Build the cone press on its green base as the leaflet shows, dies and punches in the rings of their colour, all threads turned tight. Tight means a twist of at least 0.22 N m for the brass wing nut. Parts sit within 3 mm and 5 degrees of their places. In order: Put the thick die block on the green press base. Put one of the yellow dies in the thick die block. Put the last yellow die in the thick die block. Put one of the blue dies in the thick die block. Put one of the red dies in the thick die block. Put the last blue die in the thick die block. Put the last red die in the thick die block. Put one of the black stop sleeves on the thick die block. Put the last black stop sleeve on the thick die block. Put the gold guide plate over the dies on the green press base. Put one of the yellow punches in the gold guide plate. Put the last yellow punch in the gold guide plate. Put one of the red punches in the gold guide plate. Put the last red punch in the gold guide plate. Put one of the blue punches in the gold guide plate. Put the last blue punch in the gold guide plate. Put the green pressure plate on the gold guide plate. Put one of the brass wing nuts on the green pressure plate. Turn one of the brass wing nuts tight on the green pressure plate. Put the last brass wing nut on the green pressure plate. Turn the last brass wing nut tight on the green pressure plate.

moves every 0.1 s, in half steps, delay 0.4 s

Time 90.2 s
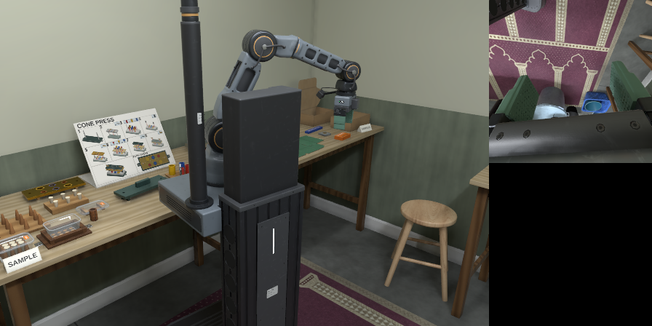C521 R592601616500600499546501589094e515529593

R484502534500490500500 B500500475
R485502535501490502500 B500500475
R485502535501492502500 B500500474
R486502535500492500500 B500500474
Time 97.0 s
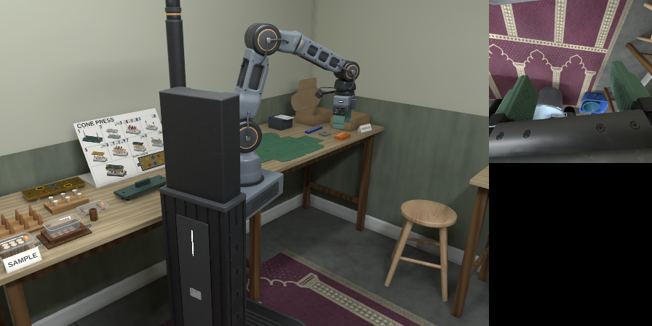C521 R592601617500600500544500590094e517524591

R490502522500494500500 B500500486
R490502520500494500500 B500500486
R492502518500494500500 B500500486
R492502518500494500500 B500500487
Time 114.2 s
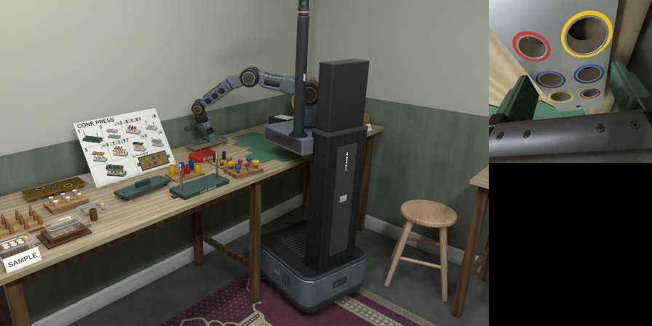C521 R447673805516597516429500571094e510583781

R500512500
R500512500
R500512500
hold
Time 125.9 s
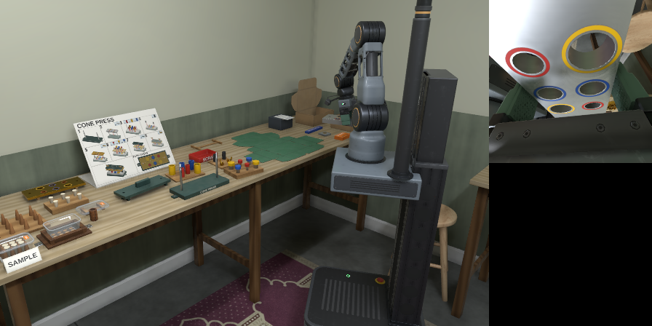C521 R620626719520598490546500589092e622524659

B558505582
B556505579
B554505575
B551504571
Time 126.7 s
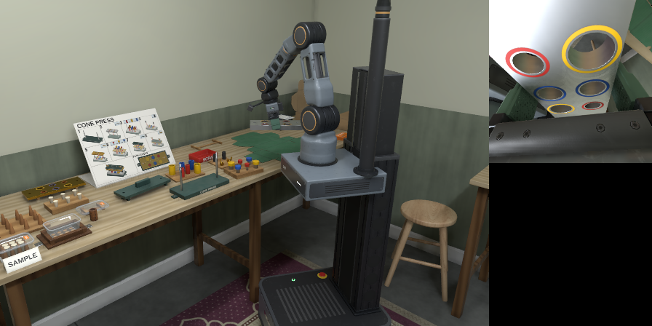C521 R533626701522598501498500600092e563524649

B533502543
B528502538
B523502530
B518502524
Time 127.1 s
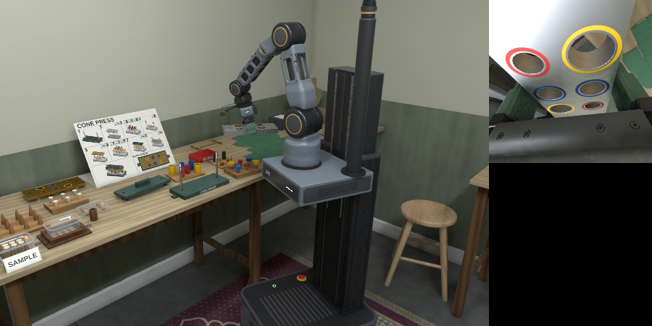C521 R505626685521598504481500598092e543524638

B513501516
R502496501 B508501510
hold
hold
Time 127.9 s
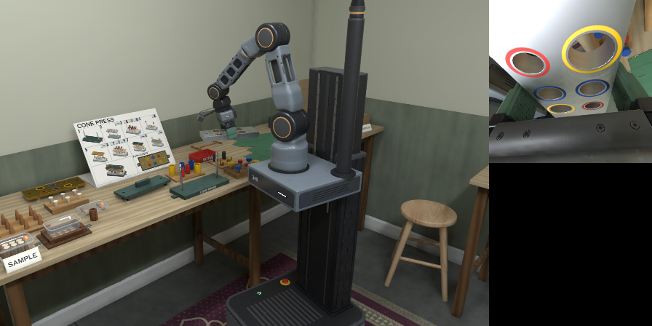C521 R486626669521598507468500595092e528524626

E479500
R500496500 E455500
E425500
E397500
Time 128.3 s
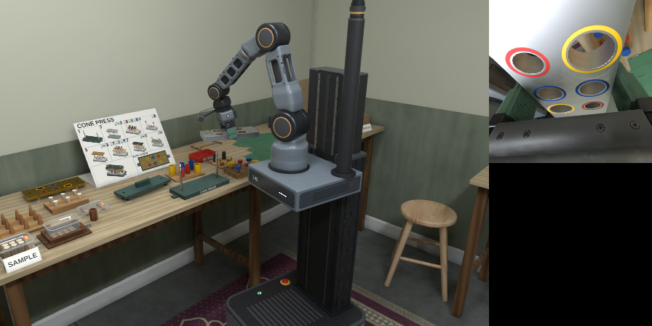C521 R486626669521598507468500595092e528524626

E371500
E350500
E335500
E326500
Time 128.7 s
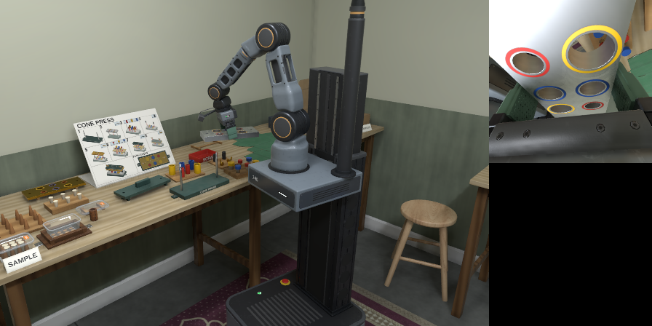C521 R486626669521598507468500595092e528524627

E324500
E329500
E340500
E356500
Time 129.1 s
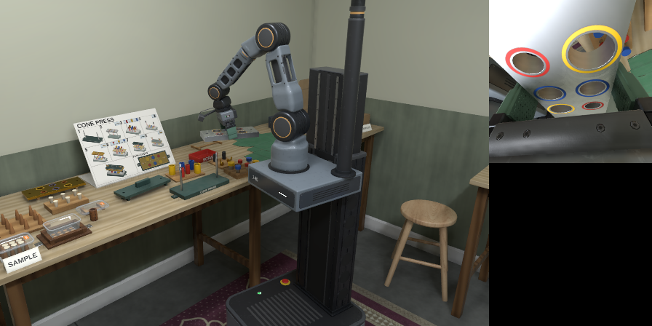C521 R486626669521598507468500595092e528524627

E379500
E406500
E437500
hold
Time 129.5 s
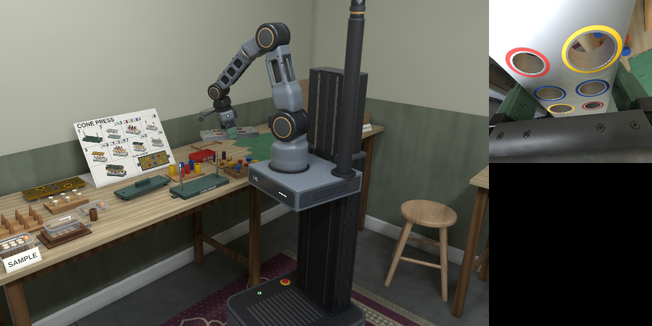C521 R486626669521598507468500595092e528524627

hold
hold
hold
hold
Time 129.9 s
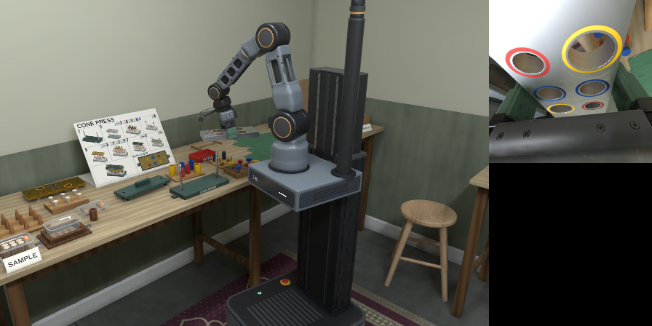C521 R486626669521598507468500595092e528524627

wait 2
R491492507
R478490520500502500500
R460496536
R447506549500504500500
R437518559500506500500
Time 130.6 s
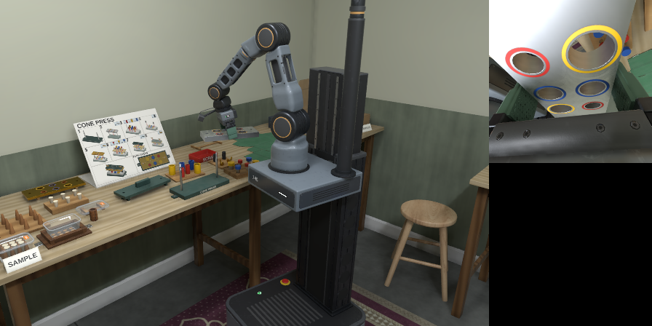C521 R486626669521598507468500595092e528524627

R432526565502508499500
R434530561502506499500
R442528552501504502500
R458524537501502502500
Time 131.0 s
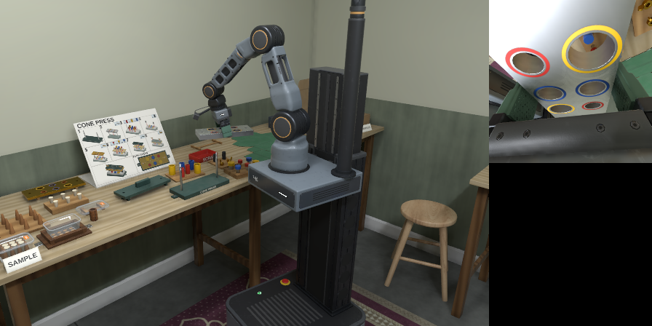C521 R479626676521598507469500595092e521527632

R474518525
R489510511
hold
R502496499500502500500
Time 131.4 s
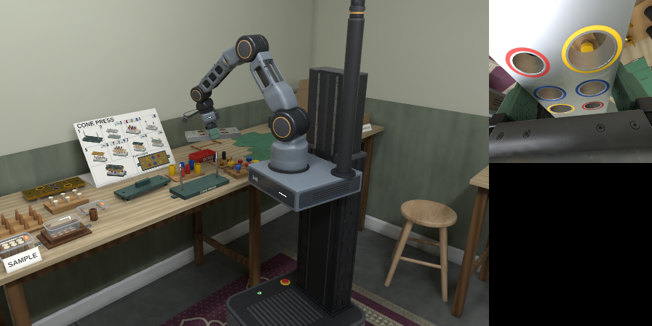C521 R464633689522597506474500597092e507538644

hold
hold
hold
hold
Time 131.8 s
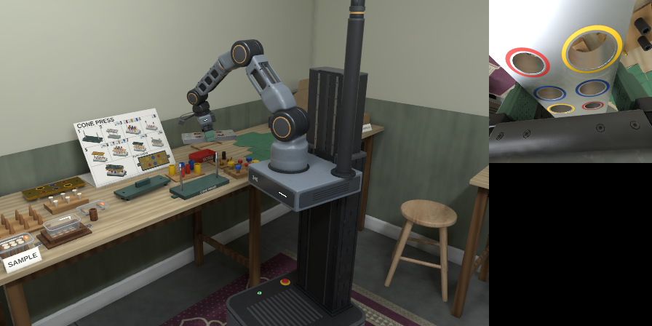C521 R462636692522597506474500597092e505540646

R502494499
hold
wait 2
R497490487500496500500
R492486471500490500500
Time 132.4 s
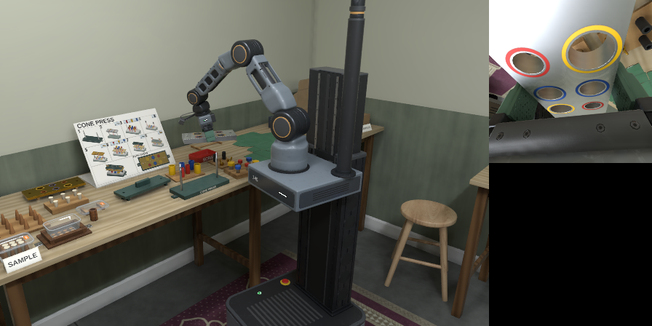C521 R462636692522597506475500597092e505540646

R486490445500478500500
R481502426500468500500
R477514412500458500500
R475520406499452498500
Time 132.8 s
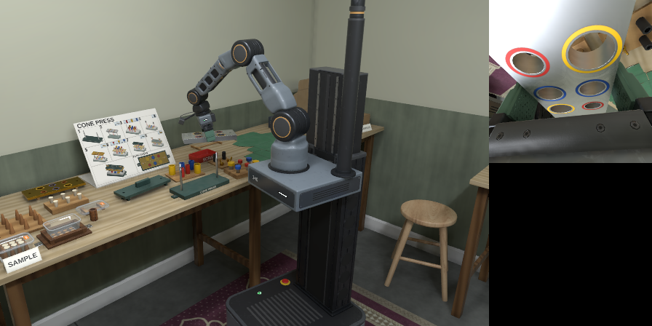C521 R462635690522597506473500596092e506539645

R476524410499454498500
R477524422500464500500
R484524444500476500500
R491520462500486500500
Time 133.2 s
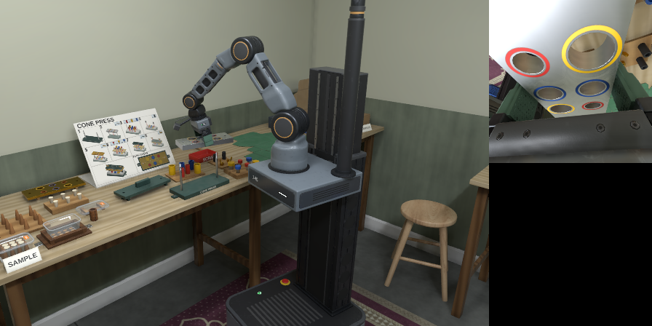C521 R457638672519597512445500584092e505536636

R495510481498494501500
hold
R501496502500500500500
R501496502
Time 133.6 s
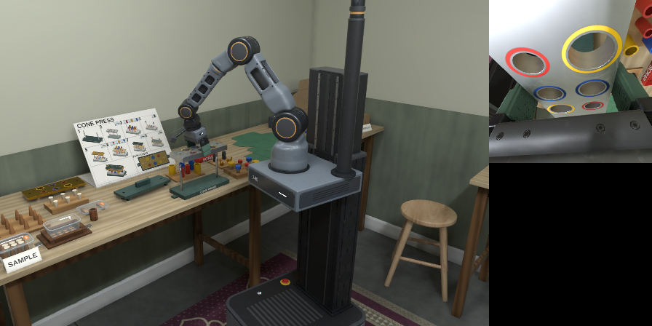C521 R454643660517597516430500572092e502536631

hold
hold
hold
R499500498
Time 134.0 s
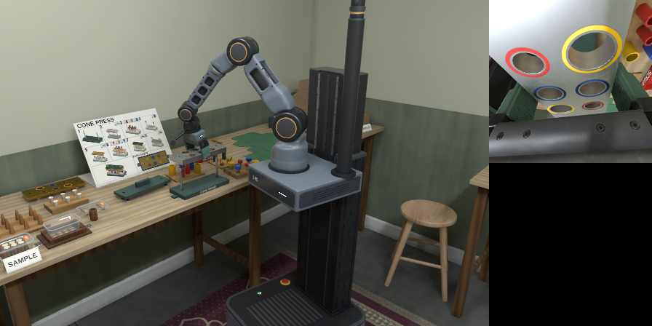C521 R453644659516597516429500571092e501536630

R499504498
R500506500
R500506500
R502508499
R500508500
R500508500
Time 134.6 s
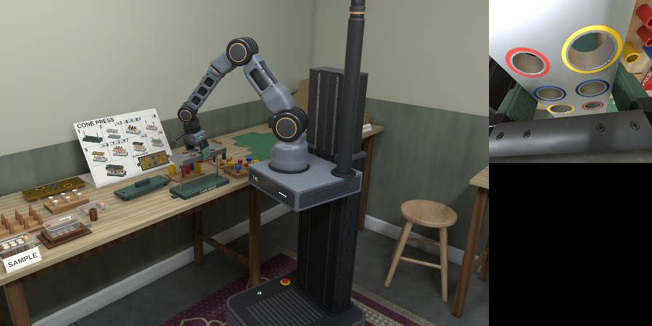C521 R453645658516597516429500571092e501537631

R500506500
R502506499
R502508499
R500508500
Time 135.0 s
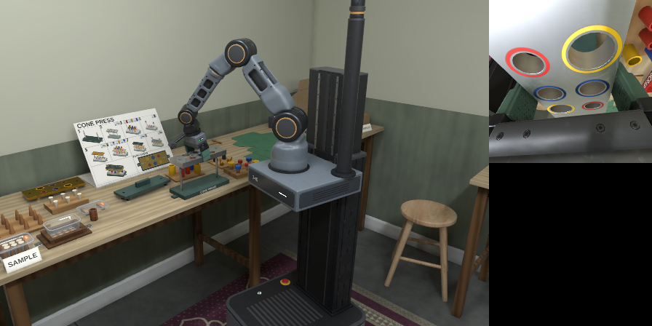C521 R453647658516597516429500571092e499538631

R499508498
R499506498
R498506497
R498504497
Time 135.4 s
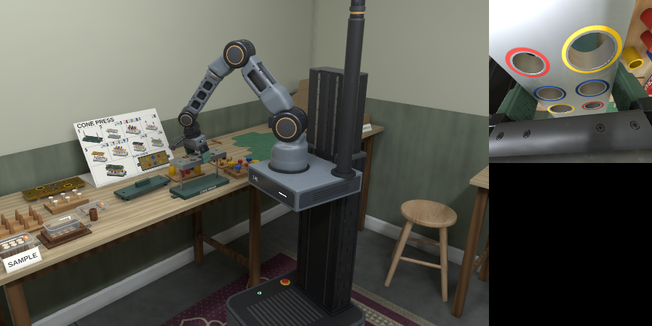C521 R453650659516597516429500571092e498539632

R502502496
R506498498
R506496501
R504496505
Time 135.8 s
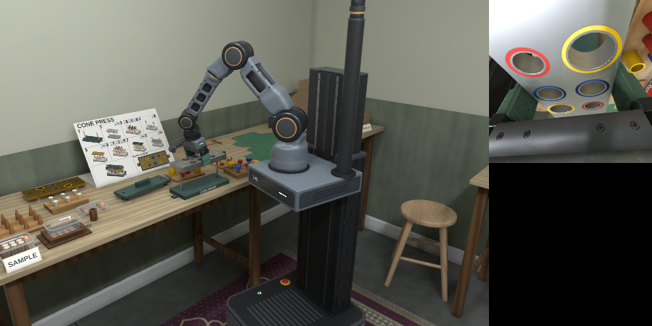C521 R453652658516597516429500571092e497540632

R499496506
R495498504
R493498501
R493498498
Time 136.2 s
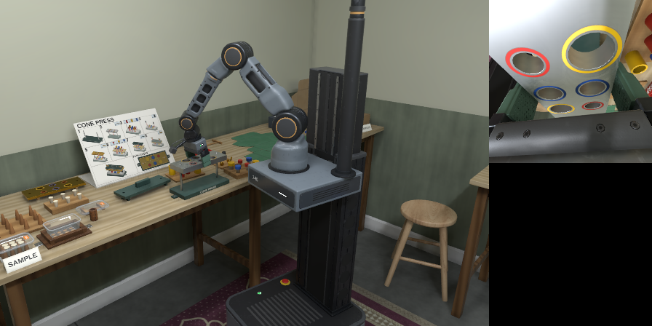C521 R454653658516597516429500571092e496540632

R496502498
R500504500
R501504502
R500502500
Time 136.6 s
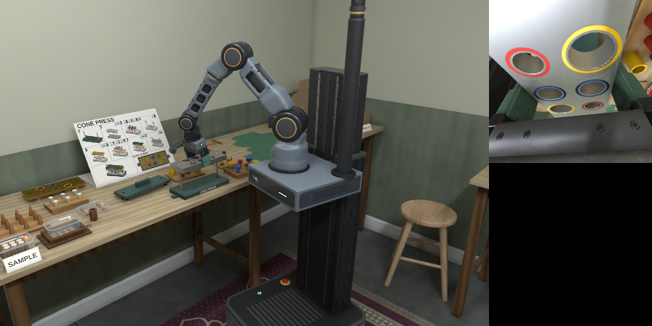C521 R453653659516597515429501571092e496541632

hold
hold
R500508500
R500522500
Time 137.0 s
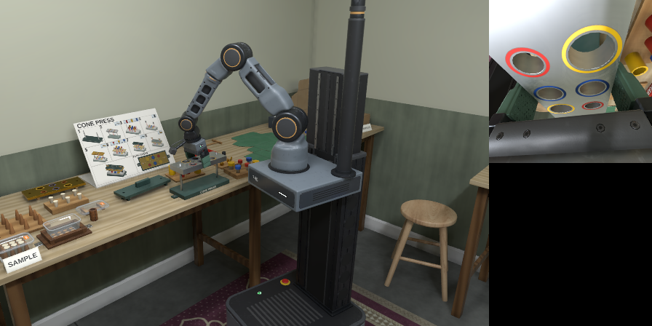C521 R453654658516597516429501571092e495541633

R500530500
R500528500
R500526500
R500528500
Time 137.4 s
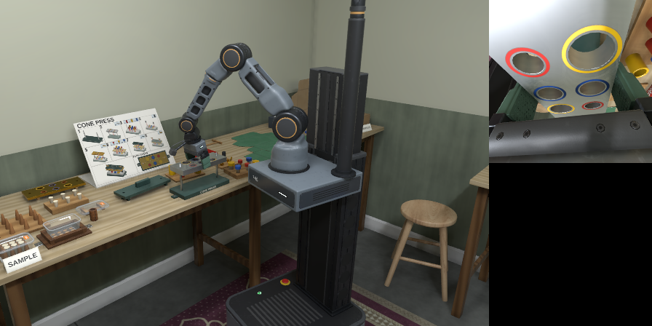C521 R453656658516597516429500571092e495542633

R499528498
R500528500
R500526500
R500528500
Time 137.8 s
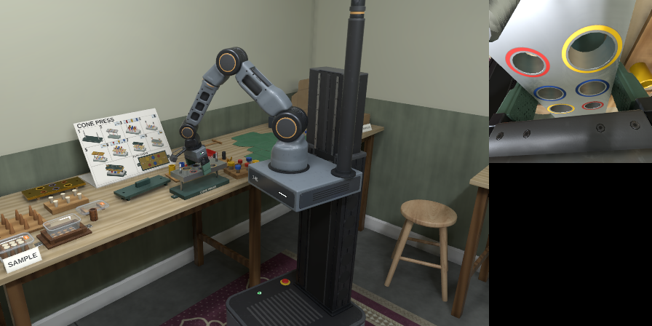C521 R453663658516597516429500571092e491546634

R499528498
R499526498
R500518500
R500510500
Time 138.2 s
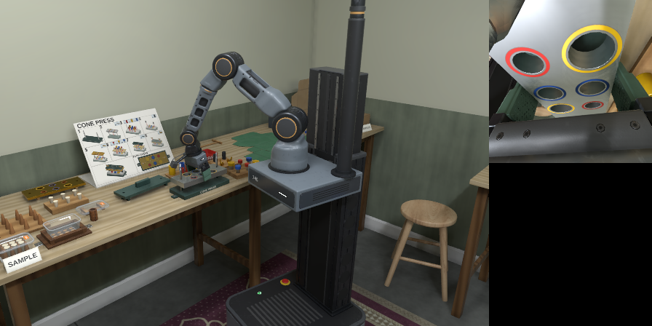C521 R453670658516597516429500571092e488550636

R500506500
hold
R500500500
hold
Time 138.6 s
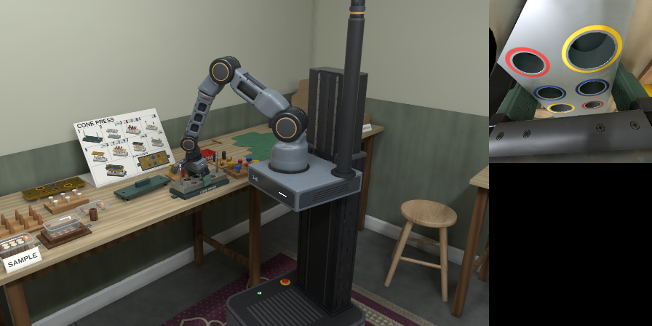C521 R453675658516597516429500571092e485554637

hold
R500496500500500500500
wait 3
R500502500500500500510
hold
R500500500
R500492500
R502482499
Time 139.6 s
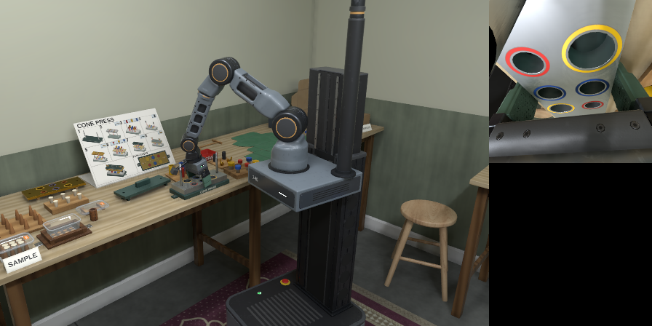C521 R453676658516597516429500571092e484555637

R502472499
R500472500
R500482500
hold
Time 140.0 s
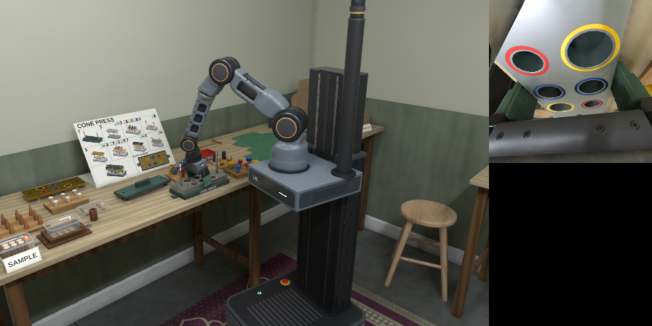C521 R453675659516597516429500571094e484554637

hold
hold
hold
hold
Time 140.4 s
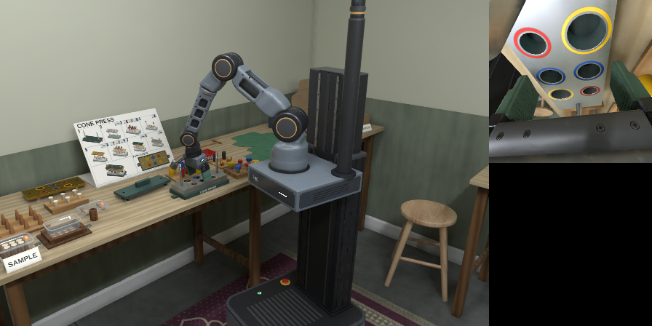C521 R453670658516597516429500571094e487551636

R498504501
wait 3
R490482510498504501460
R477464523497508502460
R450458549493516508460
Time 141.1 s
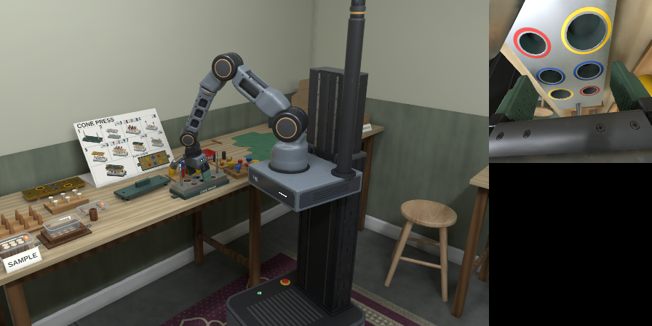C521 R453670659516597516429500571094e487551636

R425464570491526512460
R406476591489534516460
R398488597488538517500
R399498596491536517500
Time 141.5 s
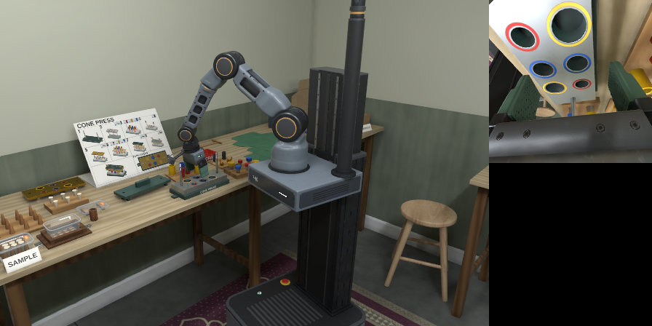C521 R448664663515598513434500575081e489550638

R406506591494532515500
R427514569496522511500
R450520546498512507500
R476514524501506504500
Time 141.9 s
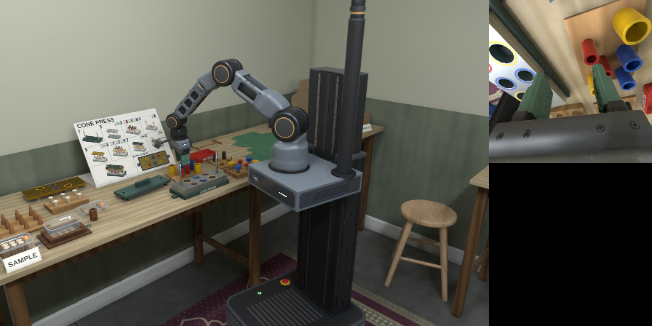C521 R430660680507600503452501588049e486558645

R492508509
hold
hold
R501508494
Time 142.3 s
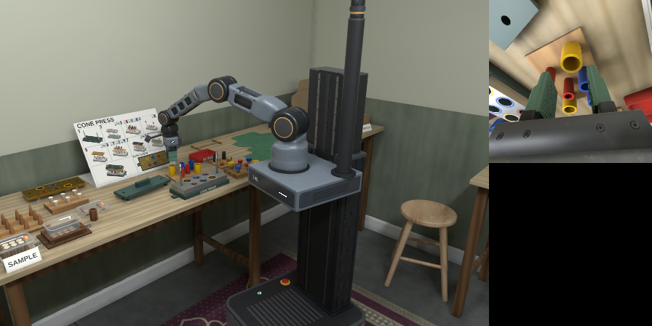C521 R416662693501600500464501593041e481575654

R500516490
R499524493
R499530498
R500534500
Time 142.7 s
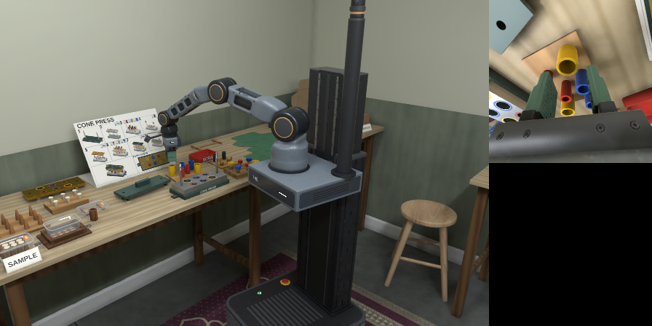C521 R416663693500600500465500594041e481577654

R500538500
R500534500
R500524500
hold
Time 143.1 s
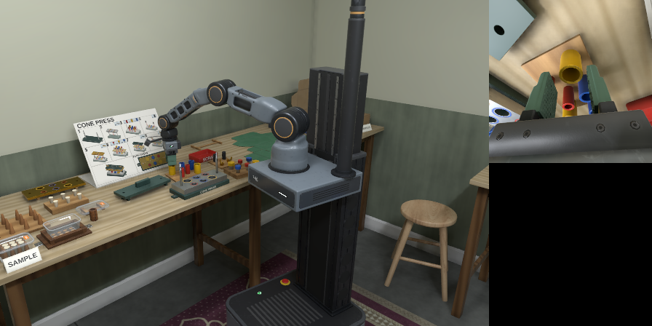C521 R416668692500600500465500594041e480580654

R500504500
hold
hold
R500502500500500500460
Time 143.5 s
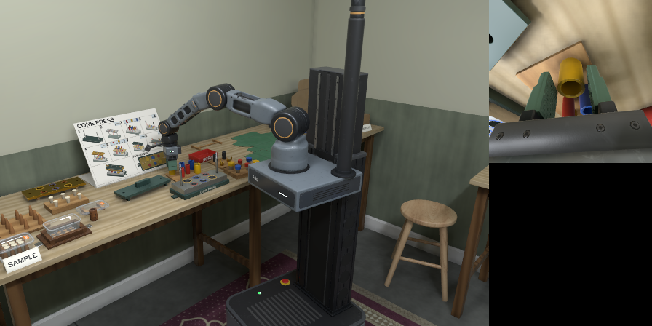C521 R416673692500600500465500594041e479583654

hold
hold
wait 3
R500494500
R500480500
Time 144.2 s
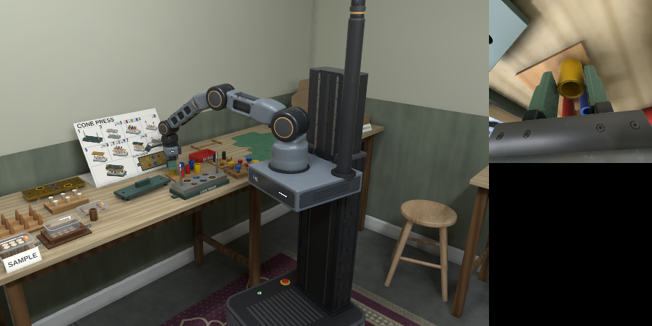C521 R416673692500600500465500594031e479583654

R502460499500498500500
R509444495
R529432482500494500500
R560424463500490500500
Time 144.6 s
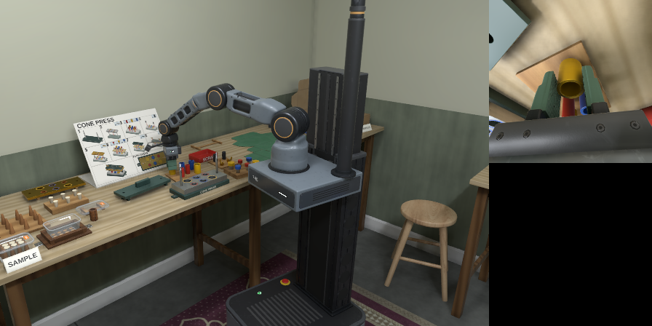C521 R416672692500600500465500594031e479583654

R590434446499486498500
R610458433499484498500
R619486428499482498500
R622506426499480498500
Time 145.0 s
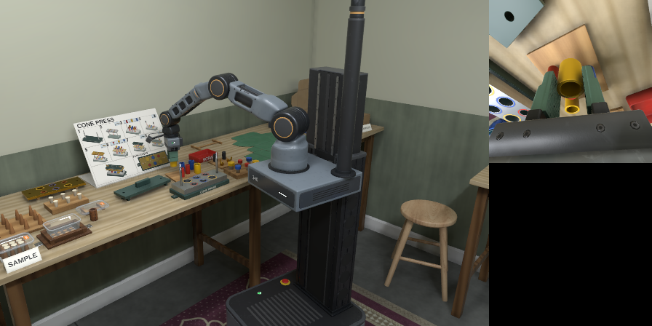C521 R420660690499600501462499592031e482572653

R619522428499482498500
R610536433499486498500
R590544446499490498500
R559546465499492498500
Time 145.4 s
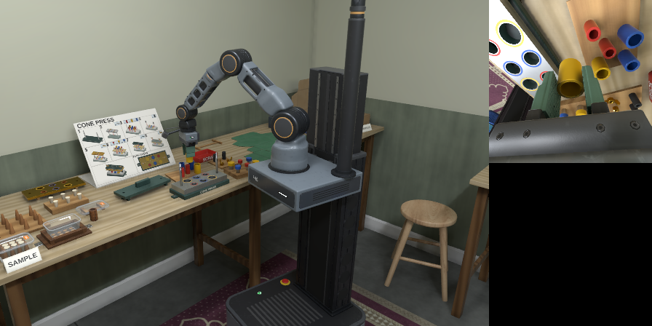C521 R443652676499600500451499587031e494548645

R531536481
R512520493
hold
hold
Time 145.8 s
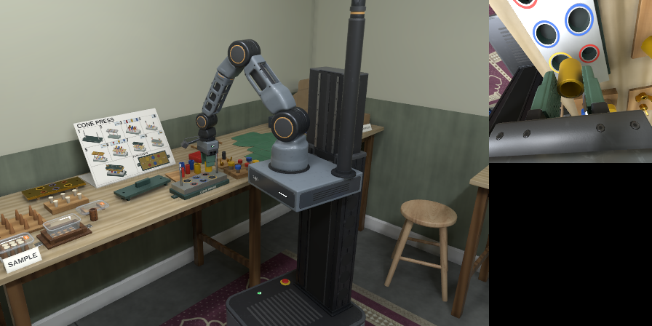C521 R464661664500600500443500582031e502540641

hold
R497504500
R499508498
R500512500
R500512500
R500512500
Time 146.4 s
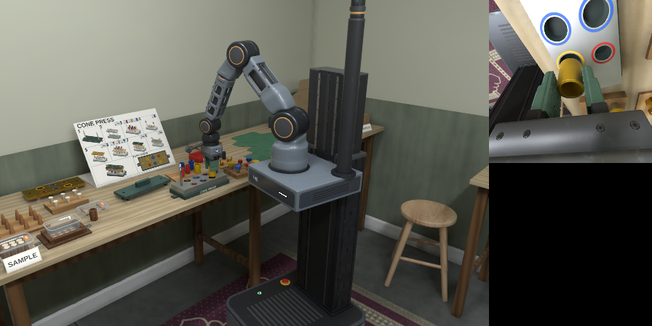C521 R466663663500600499442501582031e501540641

R500512500
R500512500
R498512501501500502500
R500512500
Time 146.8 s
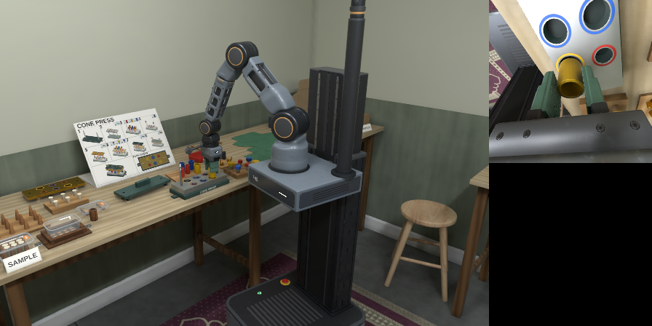C521 R466665663500600499442501582031e500542642

R500512500
R500512500
R500512500
R500512500
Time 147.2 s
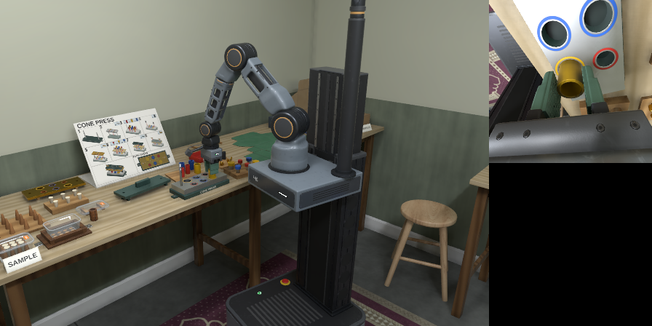C521 R466667663500600500442500582031e499543643

R500512500
R500510500
hold
hold
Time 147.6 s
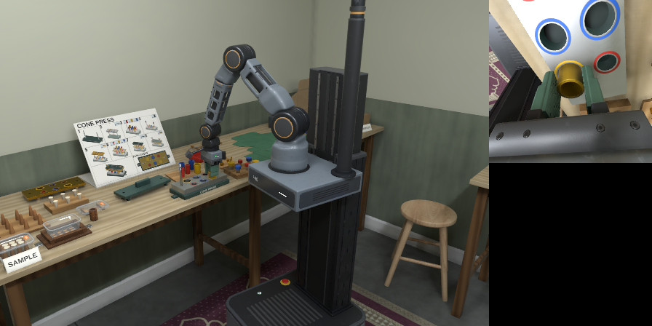C521 R466669663500600500442500582031e498544644

R500502500500500500510
hold
hold
hold
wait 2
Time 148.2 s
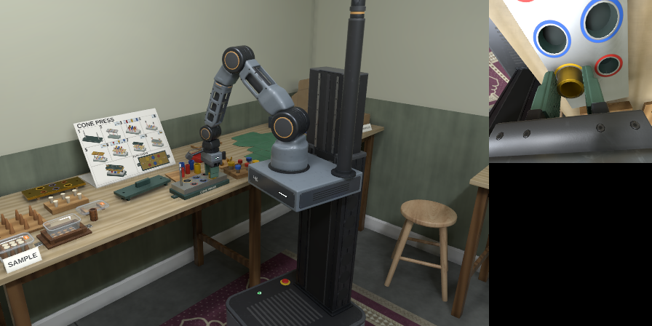C521 R466670663500600500442500582031e497545644

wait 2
R500498500
R500482500
R500464500
R498446504
